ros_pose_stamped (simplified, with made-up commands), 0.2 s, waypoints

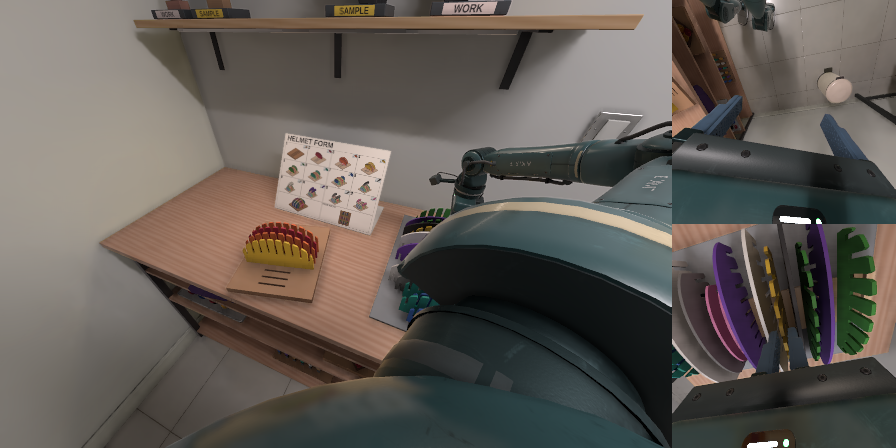R 211 -662 133, 0 0 -100, 36 -93 0, 13. L 271 330 458, 1 0 -100, 0 100 0, 110. Base. Head -45 41. Camera 89 -60 585, 54 -54 -65, -71 -71 0
right_pose: {position: {x: 0.2113, y: -0.6617, z: 0.1329}, orientation: {x: -0.983, y: -0.186, z: 0.001, w: 0.002}}
right_gripper: {position: 0.0128}
left_pose: {position: {x: 0.2706, y: 0.3304, z: 0.4580}, orientation: {x: 0.000, y: 1.000, z: 0.001, w: 0.004}}
left_gripper: {position: 0.1100}
base: {forward: 0.0000, left: 0.0000, turn_left: 0.000}
head: {pan: -0.784, tilt: 0.707}

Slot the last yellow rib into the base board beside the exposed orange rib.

right_pose: {position: {x: 0.2112, y: -0.6616, z: 0.1244}, orientation: {x: -0.982, y: -0.188, z: 0.004, w: 0.001}}
left_pose: {position: {x: 0.2708, y: 0.3302, z: 0.4575}, orientation: {x: 0.000, y: 1.000, z: 0.000, w: 0.000}}
base: {forward: 0.0003, left: 0.0001, turn_left: 0.000}
head: {pan: -0.781, tilt: 0.706}
